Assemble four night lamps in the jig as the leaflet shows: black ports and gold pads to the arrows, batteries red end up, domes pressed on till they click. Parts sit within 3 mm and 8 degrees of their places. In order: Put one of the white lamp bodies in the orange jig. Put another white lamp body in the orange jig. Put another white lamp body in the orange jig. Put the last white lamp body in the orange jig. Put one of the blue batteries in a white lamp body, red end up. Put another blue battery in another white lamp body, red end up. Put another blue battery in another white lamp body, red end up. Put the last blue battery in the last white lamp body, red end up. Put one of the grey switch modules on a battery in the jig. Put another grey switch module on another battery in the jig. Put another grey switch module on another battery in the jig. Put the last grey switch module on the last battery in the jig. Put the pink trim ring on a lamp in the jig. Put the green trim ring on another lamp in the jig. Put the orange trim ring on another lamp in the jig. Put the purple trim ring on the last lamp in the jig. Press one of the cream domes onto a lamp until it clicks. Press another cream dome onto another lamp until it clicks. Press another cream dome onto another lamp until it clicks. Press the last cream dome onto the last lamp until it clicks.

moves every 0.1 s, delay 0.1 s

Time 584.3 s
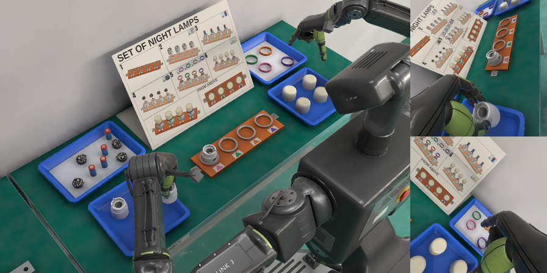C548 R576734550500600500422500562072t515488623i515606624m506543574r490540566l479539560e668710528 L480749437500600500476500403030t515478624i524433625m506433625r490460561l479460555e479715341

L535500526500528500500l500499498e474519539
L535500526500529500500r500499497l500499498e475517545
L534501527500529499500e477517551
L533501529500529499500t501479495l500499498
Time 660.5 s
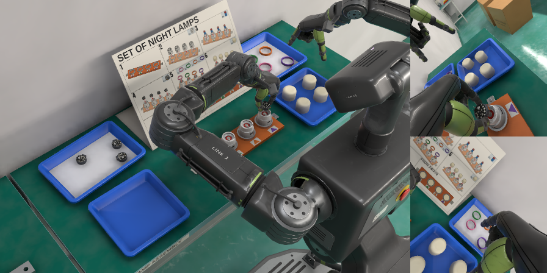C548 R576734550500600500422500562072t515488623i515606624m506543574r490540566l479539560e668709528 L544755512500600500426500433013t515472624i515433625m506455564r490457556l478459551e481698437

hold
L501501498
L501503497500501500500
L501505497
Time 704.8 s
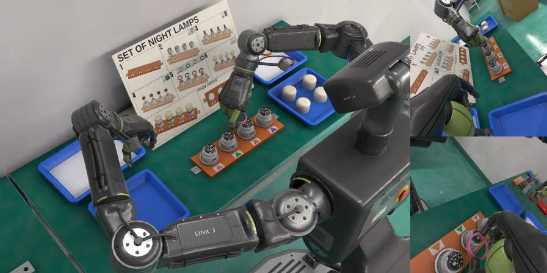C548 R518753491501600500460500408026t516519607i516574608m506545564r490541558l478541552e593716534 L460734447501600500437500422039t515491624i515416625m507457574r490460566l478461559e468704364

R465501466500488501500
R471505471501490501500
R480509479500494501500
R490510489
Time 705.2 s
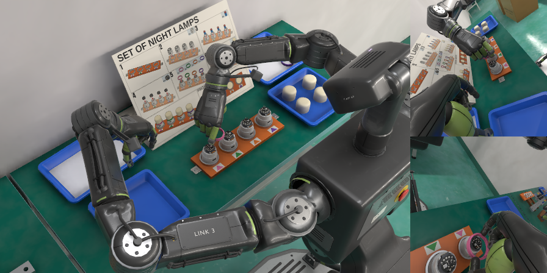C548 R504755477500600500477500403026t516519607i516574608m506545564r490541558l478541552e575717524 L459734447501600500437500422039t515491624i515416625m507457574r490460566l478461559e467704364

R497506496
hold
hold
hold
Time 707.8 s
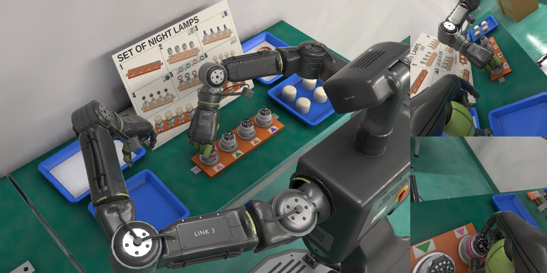C548 R502765475500600500477500403027t516518607i516575608m506545564r490541558l478541552e575722523 L460734447501600500437500422039t515491624i515416625m507457574r490460566l478461559e467704364

R501475499t499493507i499511509m500499502r500500502l500500502
R502465500t500489514i499514517m500499505l500500503
R510463508500503500500t501489515i500509515m500500506r500499506l500500503e507479506 Le500500500
R523473521500507500500m500500506l501498503e523484518
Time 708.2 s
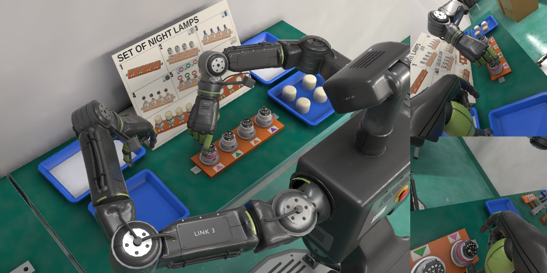C548 R503752476500600500476500403046t515506621i515591624m506544569r490541561l478541555e576715524 L459734447501600500437500422039t515491624i515416625m507457574r490460566l478461559e468704364

R534484531500510500500t502497504i500501502m500500505r500499505l501498503e539494526
R538494535500512500500t501499501l500498503e545500526
R539499535500514499500m500500502l500500502e551502524
R539501535500514499500t498499500e552501520
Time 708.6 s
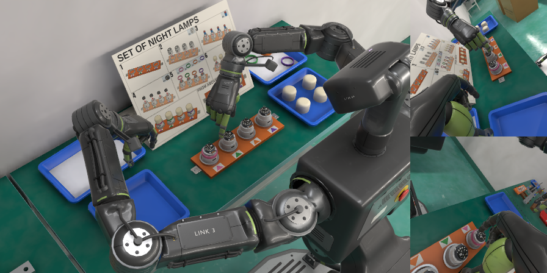C548 R518748491500600500459500409050t517503625i515592626m506544574r491540565l479539559e596714536 L460734447501600500437500422039t515491624i515416625m507457574r490460566l478461559e468704364

R539503535500514499500l500500501e552502516
R539502535500514500500e553502512 Le500502500
R539502535500514500500e553503508
R539503536500514500500e552503503
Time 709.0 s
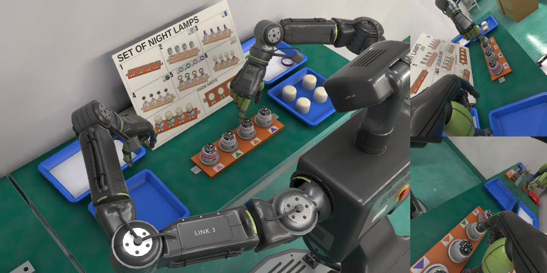C548 R535750506500600500440500420050t515503625i515592626m506544574r490540566l478539560e619715541 L460734447501600500437500422039t515491624i515416625m507457574r490460566l478461559e467704364

R538502537500513500500e550501500
R537503538500513499500e547501496
R534502539500514499500
R532503540500514500500
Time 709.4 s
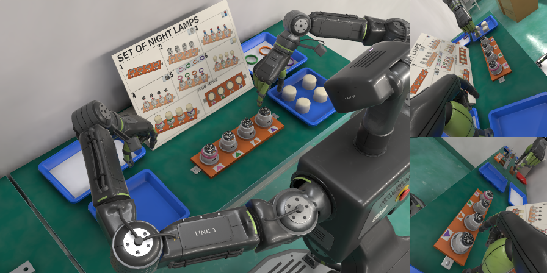C548 R550751522500600500425500434050t515503625i515592626m506544574r490540566l478539560e640715539 L460734447501600500437500422039t515491624i515416625m507457574r490460566l478461559e467704364

R529504543500514500500
R525504545500514499500
R518504547501513499500
R511504548501513500500
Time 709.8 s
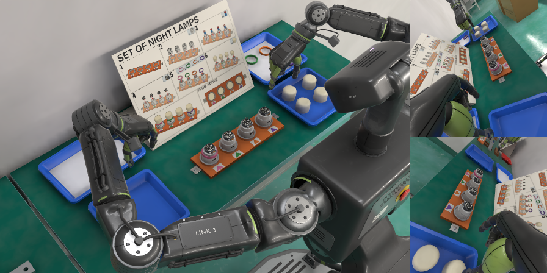C548 R561753542500600499413500451050t515503625i515592626m506544574r490540566l478539560e651717536 L460734447501600500437500422039t515491624i515416625m507457574r490460566l478461559e467704364

R502504549501514500500e496498502
R492505549500514500500e485497505
R481504546501514500500 L501499499
R474504543501514500500
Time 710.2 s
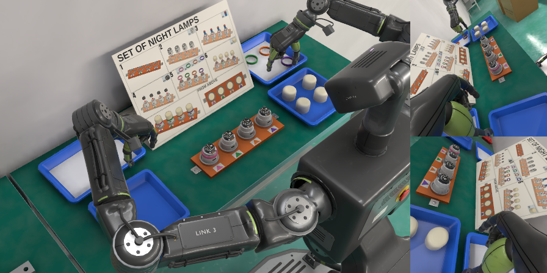C548 R558756563500600499405500470050t515503625i515592626m506544574r490540566l478539560e645717538 L460734447501600500437500422039t515491624i515416625m507457574r490460566l478461559e467704364

R470505541501514500500
R468506539501514500500
R470508537501513500500
R473511533501511500500
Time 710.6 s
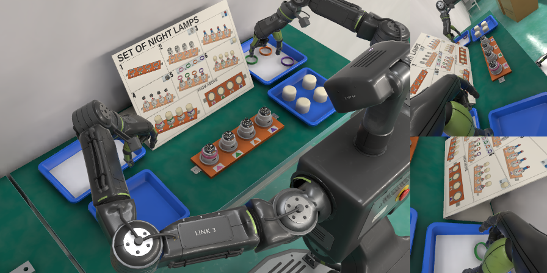C548 R546759581500600499400500490050t515503625i515592626m506544574r490540566l478539560e628718541 L460734447501600500437500422039t515491624i515416625m507457574r490460566l478461559e468704364

R479513525501507500500
R487513515
R494509506
R498503501
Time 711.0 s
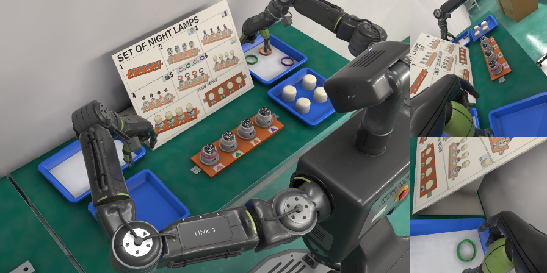C548 R540764589501600499400500496050t515503625i515592626m506544574r490540566l478539560e617720540 L460734447501600500437500422039t515491624i515416625m507457574r490460566l478461559e468704364

hold
hold
hold
R500504499501501500500t500502498i500497497e502499500
R500509499t500503496e503502499
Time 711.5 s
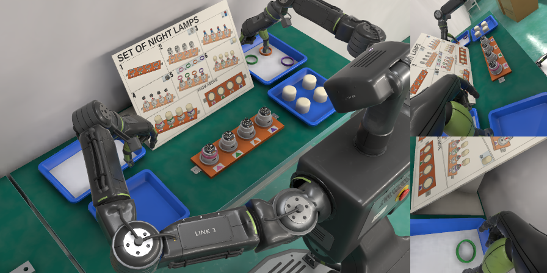C548 R539765589500600500400500497050t515503625i515591626m506544574r490540566l478539560e617720541 L460734447501600500437500422039t515491624i515416625m507457574r490460566l478461559e468704364

R501514499t500504494i500495492e500505500
R501517499t500504493i500495492
R501518499t500504493i500496492
R500516499t500506491i500496493
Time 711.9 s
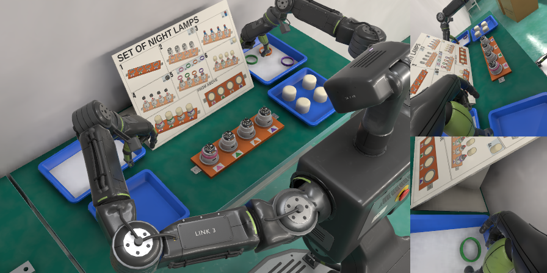C548 R539771588500600500400500497041t515508618i515584617m506544574r490540566l478539560e617722540 L460734447501600500437500422039t515491624i515416625m507457574r490460566l478461559e468704364

R501512499t500506491i500496492
R501508499t501506493i501495494
R501505500t501505496i501495497
Rt501505498i501495499
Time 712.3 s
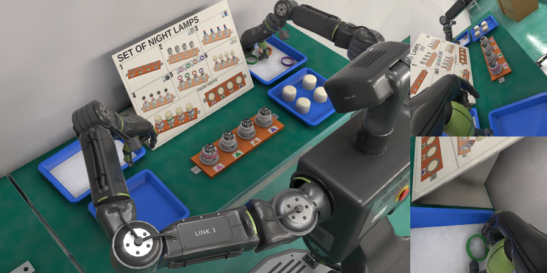C548 R539776588500600500400500497030t516516607i516578608m506544574r490540566l478539560e617724540 L460734447501600500437500422039t515491624i515416625m507457574r490460566l478461559e468704364

Rt501505499i501495500
R502499499500500500500t500503500i500498500
R502492499t500502500m500500499
R503483498500499500500t499503499i500497499m500500497r500500497l501500497
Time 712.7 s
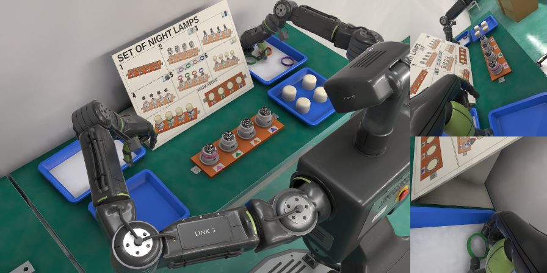C548 R539776588500600500400500497026t516519607i516576608m506544574r490540566l478539560e617724540 L460734447501600500437500422039t515491624i515416625m507457574r490460566l478461559e468704364

R505471493500496500500t500503499
R509464485500492500500t500504499i500495499m500500497
R516467473500488500500i501496499m500500497r500500497l501500497
R521474463500484500500m500500497e533490500
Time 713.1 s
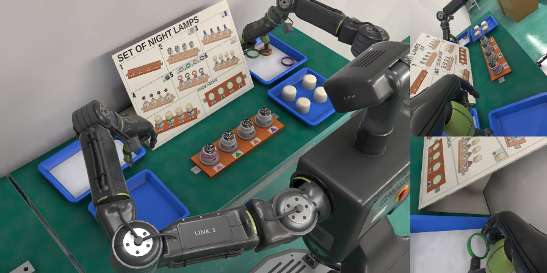C548 R541764584500600501401500489025t516519606i516575607m506544571r491540563l479539557e624719541 L460734447501600500437500422039t515491624i515416625m507457574r490460566l478461559e468704364

R525484457499483500500m500500497r500500497e536495498
R525490454499483500500m500500497r499501498l500501498e534497497
R521495451499483500500
R514495449499482500500i500496499m500501497r499501498
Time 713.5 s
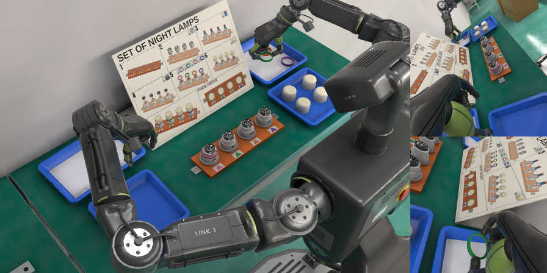C548 R551758565500600502406500465025t516519606i517575607m506544567r490540559l479540554e639718540 L460734447501600500437500422039t515491624i515416625m507457574r490460566l478461559e468704364

R505495448499482500500
R497496447499483500500t501503500r500501499l500501499
R489496448499483499500
R484496450499483499500e480497504
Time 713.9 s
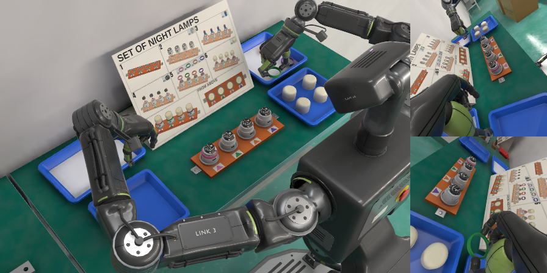C548 R552756543500600501418500442026t516519606i516575607m506545564r490541558l479541553e640718539 L460734447501600500437500422039t515491624i515416625m507457574r490460566l478461559e467704364

R479496452499483500500
R475496454499483500500
R472497455499483500500
R471497456500483500500
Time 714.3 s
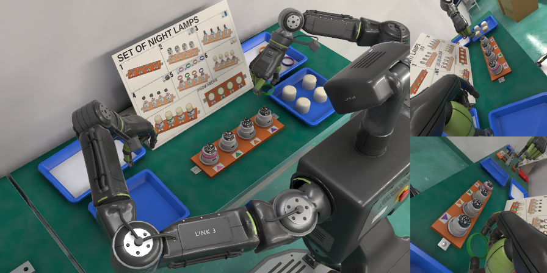C548 R542755523500600501436501423026t517519607i516575607m506545564r490541558l479541552e626718541 L460734447501600500437500422039t515491624i515416625m507457574r490460566l478461559e467704364

R470496458500483501500e456496498
R470496458499483501500
R470498458500483500500
R470499458500484500500
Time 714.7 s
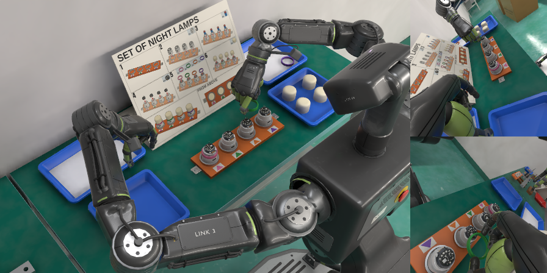C548 R528754504500600500458500409026t517519607i516575607m506545564r490541558l479541552e605717539 L460734447501600500437500422039t515491624i515416625m507457574r490460566l478461559e467704364

R473502462500486501500
R477506467500489501500e463503485
R485509478500494500500e476502489
R492510488
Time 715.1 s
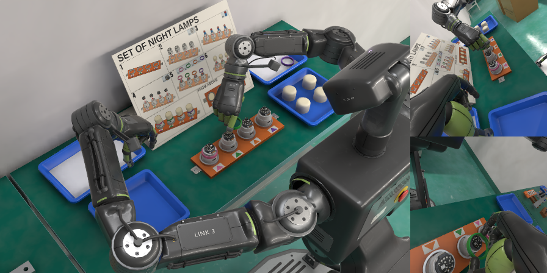C548 R517756489500600501476501403026t517519607i516575607m506545564r490541558l479541552e589718533 L460734447501600500437500422039t515491624i515416625m507457574r490460566l478461559e467703364

R498507496
R501501499499500501500
hold
hold
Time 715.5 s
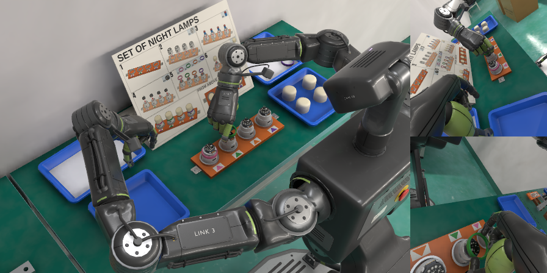C548 R515759487500600500477500403026t517519607i516575607m506545564r490541558l479541552e589719532 L460734447501600500437500422039t515491624i515416625m507457574r490460566l478461559e467704364

R501501500501500500500
R502504501501500499500
R502506500
R501508500
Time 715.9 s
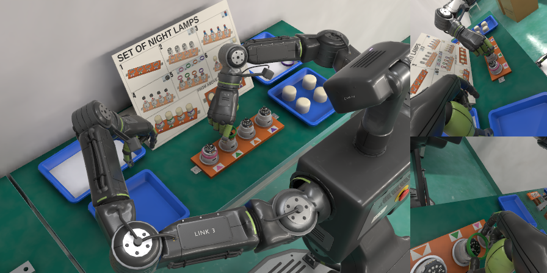C548 R516760487501600501477501403026t517519607i516575607m506545564r490541558l479541552e589720532 L460734447501600500437500422039t515491624i515416625m507457574r490460566l478461559e468704364

R501508500
R501509500
R502508500
R502507500
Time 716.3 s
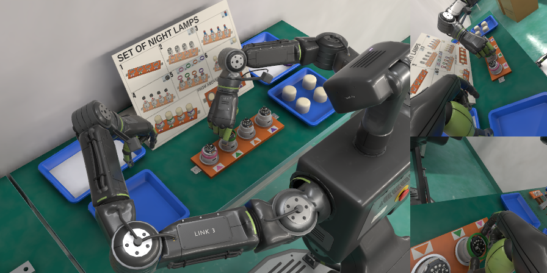C548 R515764487501600501477501403026t517519607i516575607m506545564r490541558l479541552e589722532 L460734447501600500437500422039t515491624i515416625m507457574r490460566l478461559e468704364

R501505500
R501503500
hold
hold
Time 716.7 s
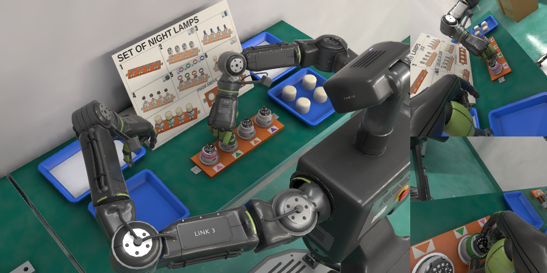C548 R515766487501600501477501403026t517519607i516575607m506545564r490541558l479541552e589723532 L460734447501600500437500422039t515491624i515416625m507457574r490460566l478461559e468704364

hold
R501497500t499502500i500498500
R501495500t499500500i500499500
R501489500t499498500i500502500
R501481500t500496502i499504502
